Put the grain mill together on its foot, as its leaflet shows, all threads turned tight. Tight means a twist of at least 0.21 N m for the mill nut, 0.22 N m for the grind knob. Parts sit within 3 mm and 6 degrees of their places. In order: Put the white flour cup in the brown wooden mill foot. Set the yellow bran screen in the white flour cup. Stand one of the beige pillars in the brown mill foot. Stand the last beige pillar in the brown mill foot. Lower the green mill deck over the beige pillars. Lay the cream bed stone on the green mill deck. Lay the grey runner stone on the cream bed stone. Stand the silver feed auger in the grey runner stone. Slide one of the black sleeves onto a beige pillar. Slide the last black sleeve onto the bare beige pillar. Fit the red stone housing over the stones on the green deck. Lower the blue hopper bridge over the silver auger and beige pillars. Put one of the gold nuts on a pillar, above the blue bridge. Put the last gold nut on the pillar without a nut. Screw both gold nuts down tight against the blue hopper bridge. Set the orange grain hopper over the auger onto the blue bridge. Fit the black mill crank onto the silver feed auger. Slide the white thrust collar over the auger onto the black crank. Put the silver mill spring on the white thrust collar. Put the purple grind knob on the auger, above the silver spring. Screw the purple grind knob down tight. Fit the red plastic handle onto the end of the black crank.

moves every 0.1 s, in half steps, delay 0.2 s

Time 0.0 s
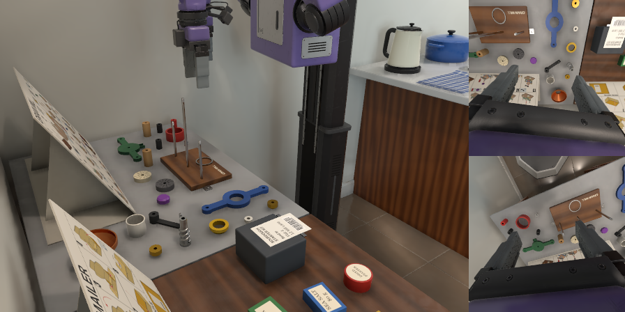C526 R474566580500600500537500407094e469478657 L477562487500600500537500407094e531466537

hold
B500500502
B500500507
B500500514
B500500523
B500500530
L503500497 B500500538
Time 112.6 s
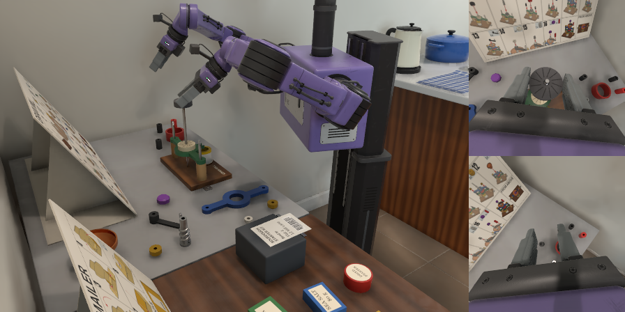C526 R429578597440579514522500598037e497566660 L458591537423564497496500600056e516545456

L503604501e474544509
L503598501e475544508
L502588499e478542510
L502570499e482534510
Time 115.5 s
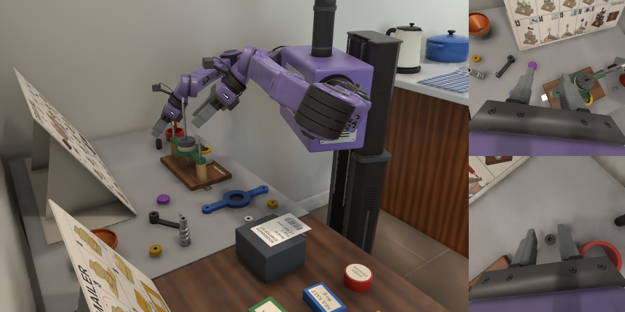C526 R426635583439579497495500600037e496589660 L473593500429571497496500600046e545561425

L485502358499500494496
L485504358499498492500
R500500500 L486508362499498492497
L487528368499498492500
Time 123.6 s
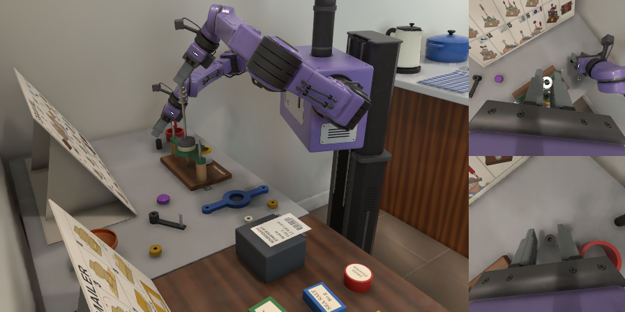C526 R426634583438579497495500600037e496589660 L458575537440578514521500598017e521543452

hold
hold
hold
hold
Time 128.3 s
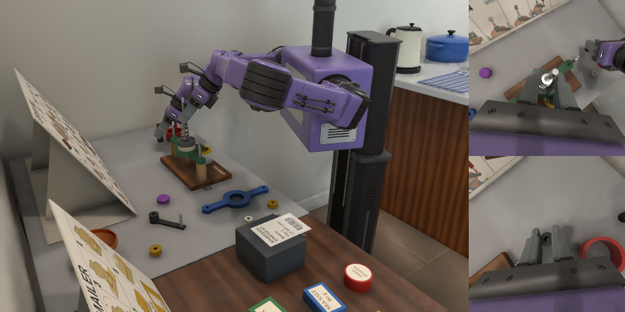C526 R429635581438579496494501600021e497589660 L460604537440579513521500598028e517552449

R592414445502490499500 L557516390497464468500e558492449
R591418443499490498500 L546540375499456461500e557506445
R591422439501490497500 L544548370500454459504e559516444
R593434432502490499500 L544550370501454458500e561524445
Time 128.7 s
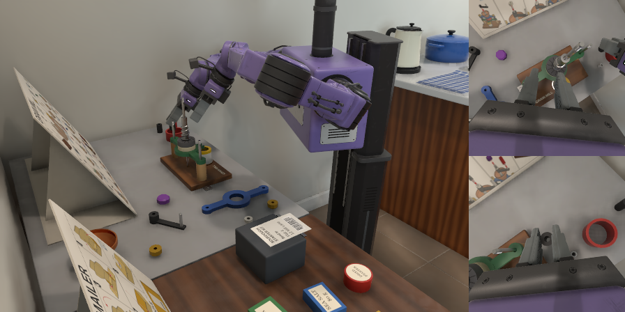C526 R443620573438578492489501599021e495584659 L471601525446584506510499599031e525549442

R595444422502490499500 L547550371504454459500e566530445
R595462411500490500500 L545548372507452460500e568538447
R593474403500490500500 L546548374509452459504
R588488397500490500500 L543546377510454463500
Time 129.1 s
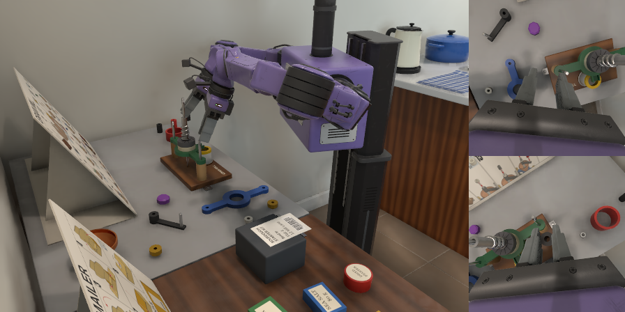C526 R458608563439579489483500599021e489576652 L478608504467594496484499599035e536553432

R582494393500488500500 L542544386513456464500
R566498385499488498500e473460372 L538538401513462470500
R549500381499488498500e481474371 L531530419511470476500
R526500384499490498500e486494382 L519520448506480484500
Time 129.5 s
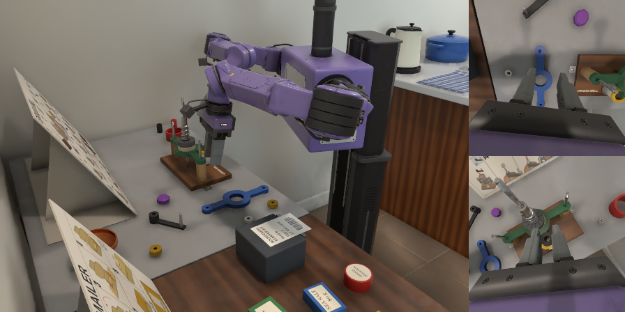C526 R473605546440579486478500597021e482567634 L485616484488599496459499591039e548560424

R507500395500492500500e491504399 L509510475
R498498414498494501500e495512424
R495498437498494501500
R497500462
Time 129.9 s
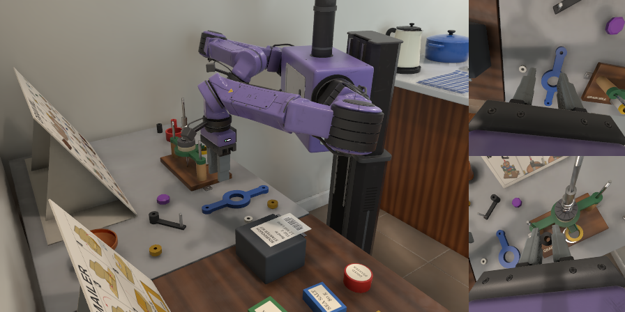C526 R479605527441579483472500596021e479563614 L489620473500600500447499585039e555565421

hold
R498500494
hold
hold
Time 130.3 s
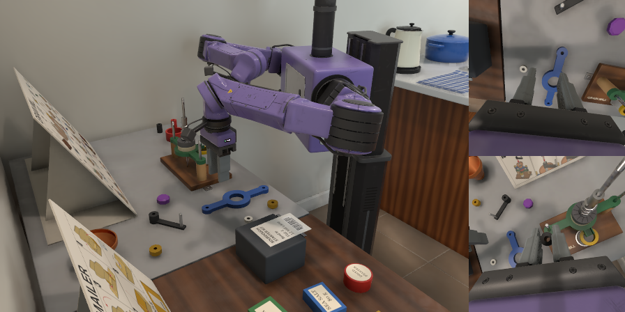C526 R478605518441579482470500595021e479565606 L489620473500600500446500584039e555565421

hold
R482504495
R465506489
R455508487
R460508489e496524500
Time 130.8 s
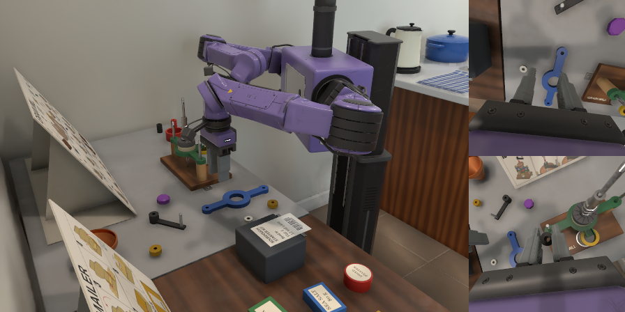C526 R478605518441579481470500595021e479565606 L489620473500600500446500584039e555565421

R475506493
R488502497
hold
hold
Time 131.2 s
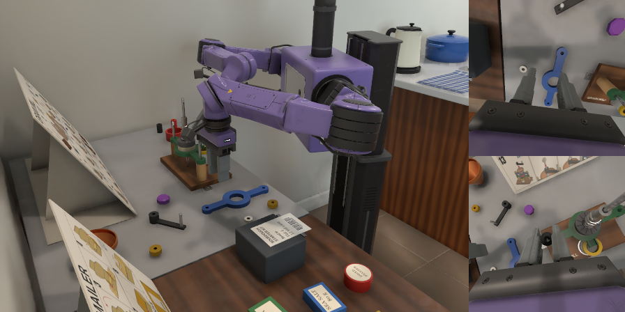C526 R471606516442579481470500595021e478568606 L489620473500600500446500584039e555565421

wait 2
R502504499
R502508499
R502512499
R501512502
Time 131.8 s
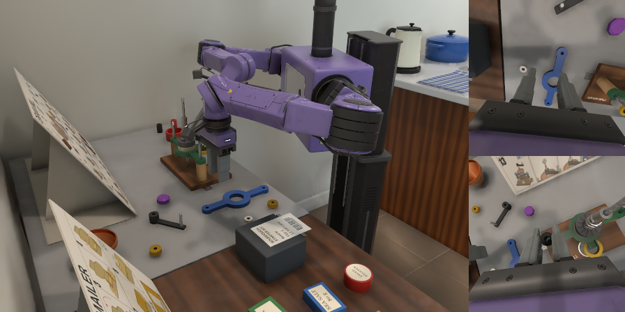C526 R470607516441579481470500595021e478569606 L489620473500600500446500584039e555565421

R501512502
R501512502
R500512500
R500512500
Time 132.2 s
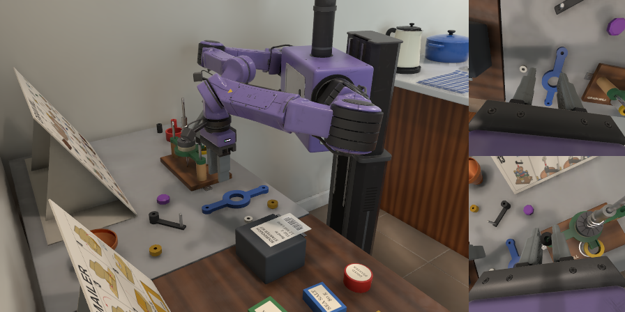C526 R471609516441579481470500595021e478570606 L489620473500600500446500584039e555565421

R502512499
R502512499
hold
R500504500
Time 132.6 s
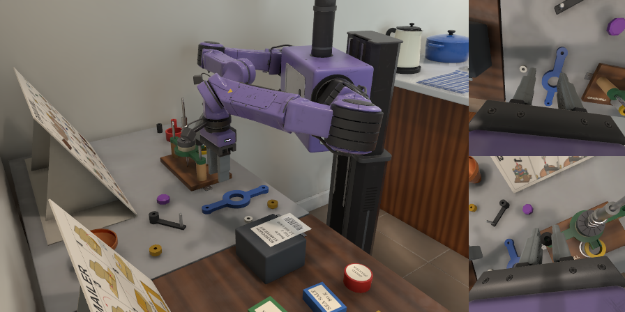C526 R471611516441579481470500595021e478571606 L489620473500600500446500584039e555565421

hold
hold
R500518500e498514501
R500534500e497526499
R501550502e497534499
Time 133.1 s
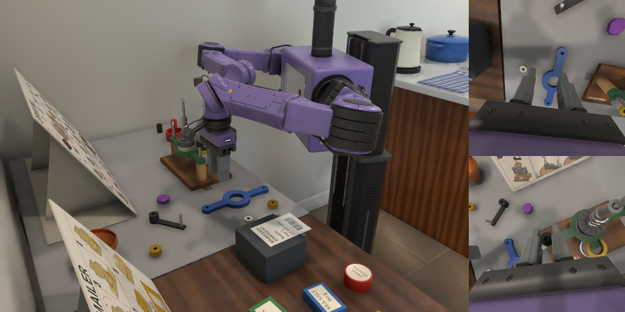C526 R471612516441579481470500595021e478571606 L489620473500600500446500584039e555565421

R501550502e498530501
R501544502e499526498
R500534500e499524498
R500520500e500514496
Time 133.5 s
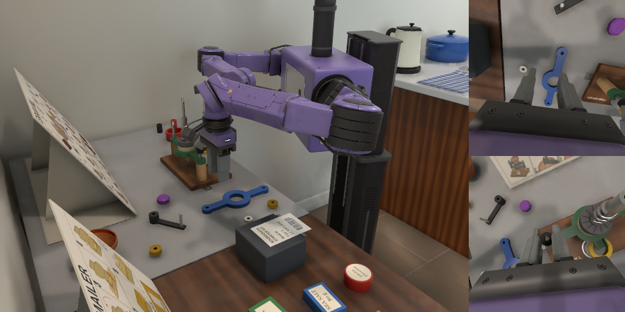C526 R471618516441579481470500595021e478575606 L489620474500600500446500584039e555565421

hold
hold
hold
hold
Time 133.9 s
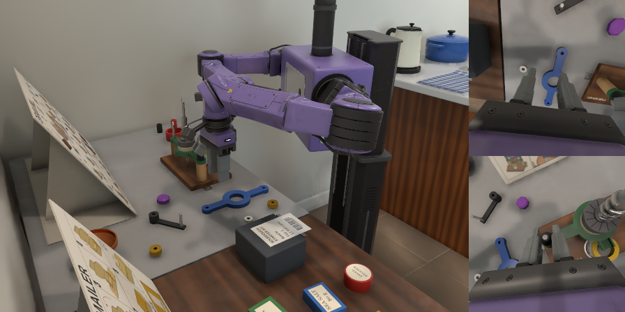C526 R471623516441579481470500595021e477578606 L489620474500600500446500584039e555565421

R500502500500500500511
R501498502
R516486506
R532464513
R549440527e504446509
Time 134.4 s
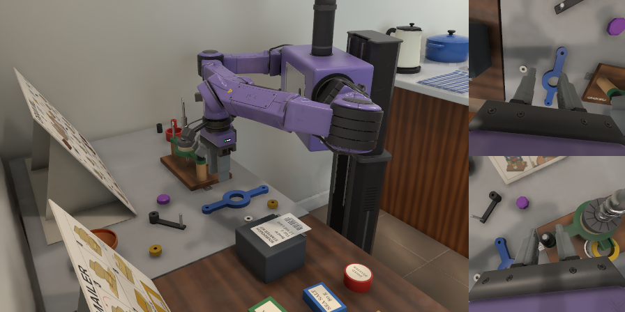C526 R471623516441579481470500595032e477578606 L489620474500600500446500584039e555565421

R553426542502502499500e506436519
R524428570502504499500e506448554
R484440594502506499500e507468591
R448454612500508500500e510492620
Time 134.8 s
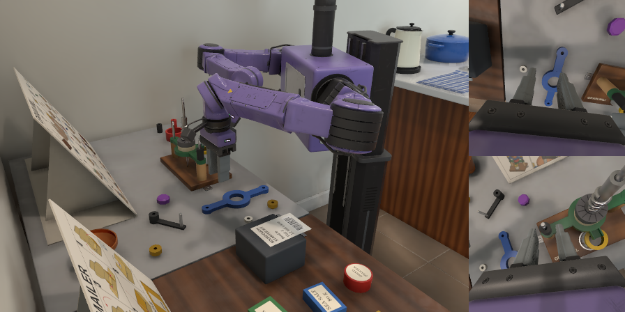C526 R477615519441579481470500595032e478571608 L489620473500600500446500584039e555565421

R432464619500508500503e518508632
R428470620500510500500e526518630
R426474621502510499500e534528629
R426480621502510499500
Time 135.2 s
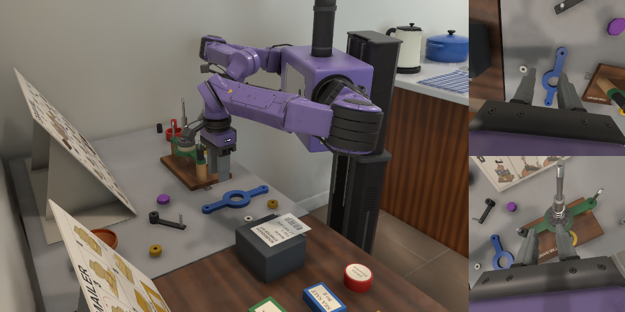C526 R472606536440579483473500596035e479568625 L489620474500600500446500584039e555565421

R425486624503510501500
R425492624501508502500
R425496624501508502503e567534604
R424498622500508500500e570530592
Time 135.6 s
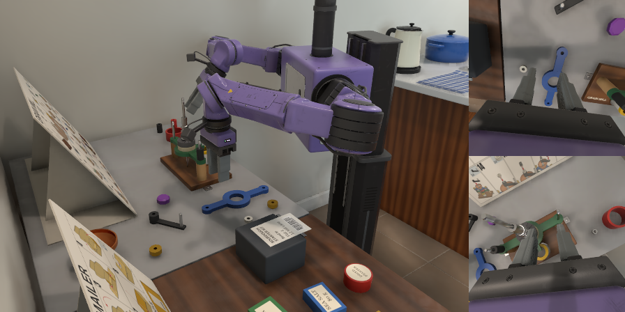C526 R460602555440579486478500598035e486573645 L489620473500600500446500584039e555565421

R424502622502510499500e568530582
R425510619502510499500
R427522619500510500500
R430540615501510502500
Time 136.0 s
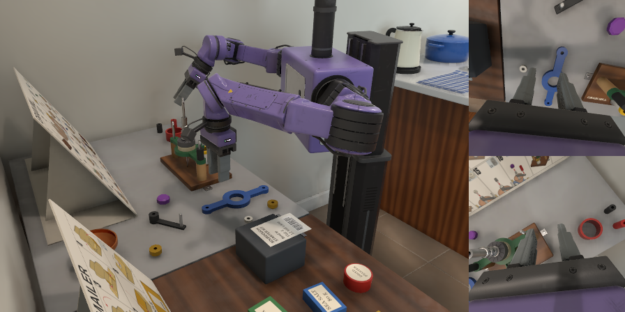C526 R448602576439579489482500598038e497578662 L489620474500600500446500584039e555566421

R433552612501508502500
R437566606501508502500
R439576600500508500500
R442584597500508500500
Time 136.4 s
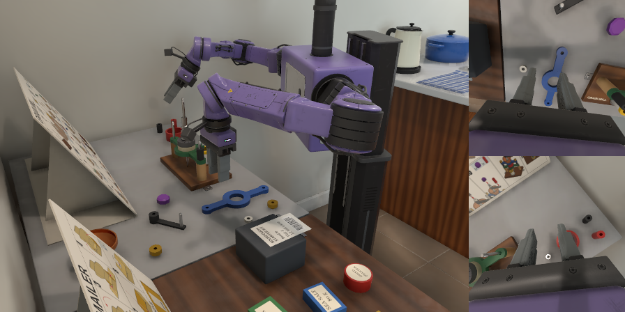C526 R436607595439579493488500599038e508580672 L489620474500600500446500584039e555565421

R445586594500508500500e533518516
R449580588500508500500
R455574576500508500500
R467564554
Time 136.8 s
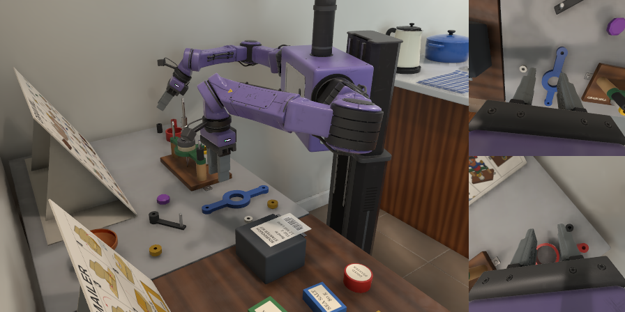C526 R426620611439579495492500600038e516582676 L489620474500600500446500584039e555565421

R481554532
R492536512
R497518503
R500506500
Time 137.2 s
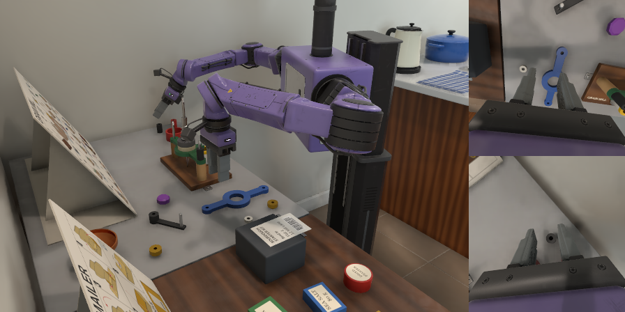C526 R420632622439579497495500600038e518585677 L489620474500600500446500584039e555565421

hold
hold
R499522498
R499544498499500503500
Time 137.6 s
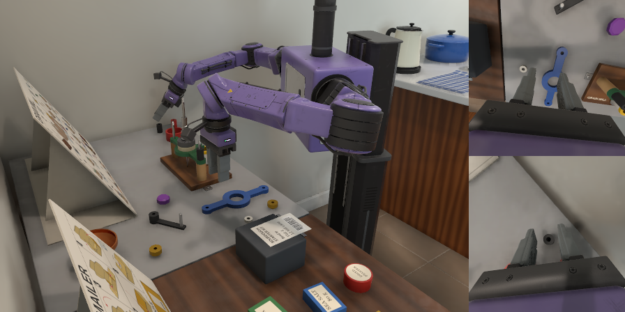C526 R420634623439579497495500600038e518585677 L489620474500600500446500584039e555565421

R499558498
R497552499
R499534498500500500500
R500518500
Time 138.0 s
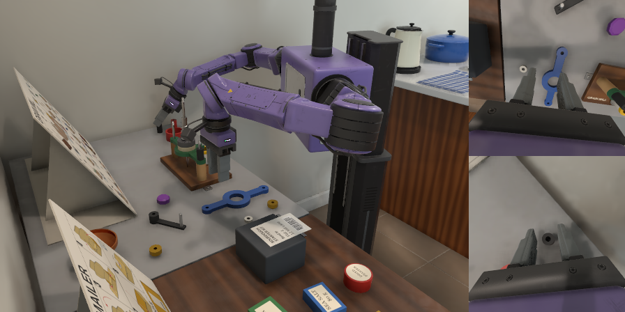C526 R419641622438578497495500600038e518586677 L489620474500600500446500584039e555565421

hold
R500500500500500500462
hold
hold
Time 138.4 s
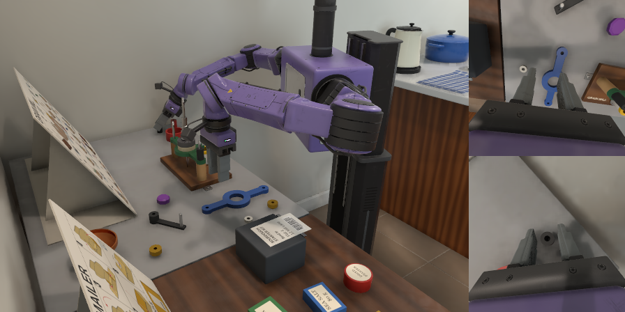C526 R419644622438578497495500600038e517587676 L489620474500600500446500584039e555565421

hold
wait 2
R502476499
R506454493
R517434469500496500500
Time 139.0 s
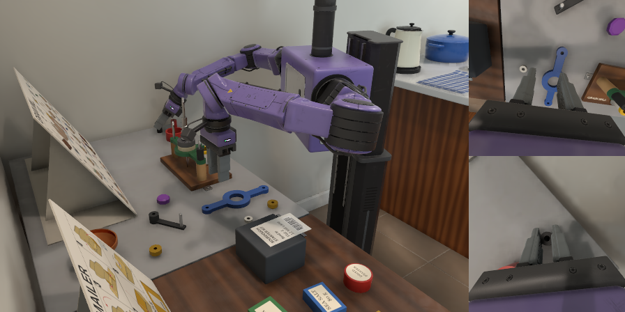C526 R419644622438578497495500600020e517587676 L489620474500600500446500584039e555565421

R532434438500494500500
R544436411500490500500e483502490
R553442396500488500500
R557446390499486498500
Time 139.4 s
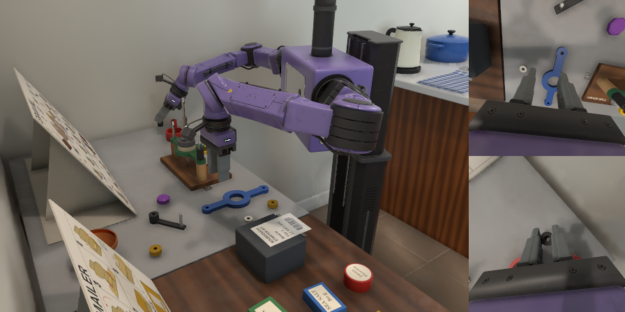C526 R422634616438578496493500600020e517585677 L489620474500600500446500584039e555565421

R556446388499486498500
R556444388499486498500
R556446388500486500500
R556446388500488500500e439496454
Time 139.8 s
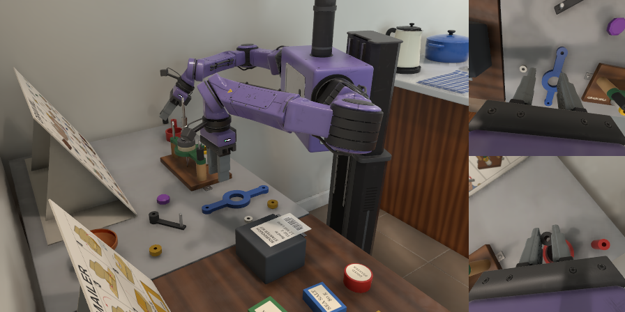C526 R431625598439579491486500599020e512585674 L489620474500600500446500584039e555565421

R557446390500488500500e437494449
R559446390500488500500e433490440
R555446391500486500500e433480431
R552452399500488500500e438478433 Le500504500
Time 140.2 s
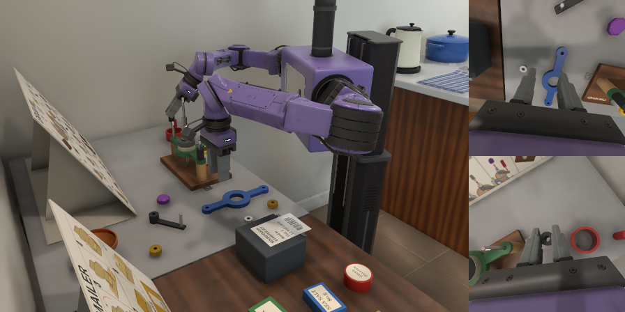C526 R441616580440579487479500598020e503584667 L489620474500600500446500584039e555565421

R544456411500488500500e446476436
R537466430e460480448
R527472447500494500500
R517484469
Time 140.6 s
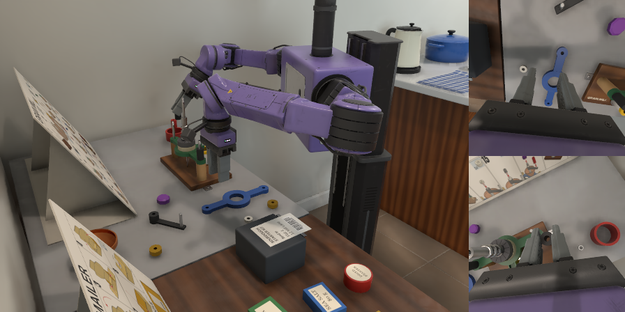C526 R449608564440578483472500596020e492581656 L489620473500600500446500584039e555565421

hold
R503498497499498498500
hold
hold
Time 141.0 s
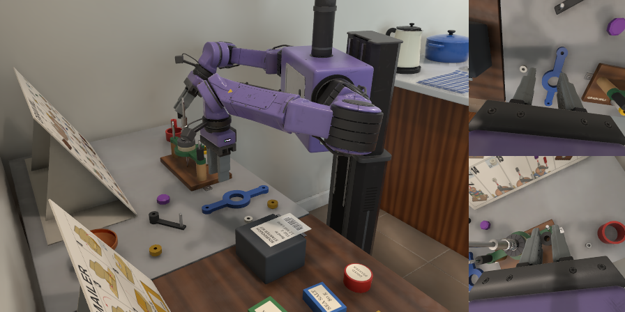C526 R452605558441579482470500596020e488578651 L489620473500600500446500584039e555566421

R500500500500500500500
R490502498
R475504493
R463508490
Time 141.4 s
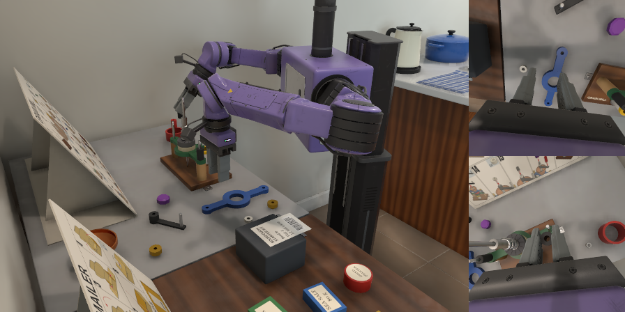C526 R452605558442579481470500595020e488579651 L489620474500600500446500584039e555566421

R460508489
R470506491501500502500
R482502495
hold
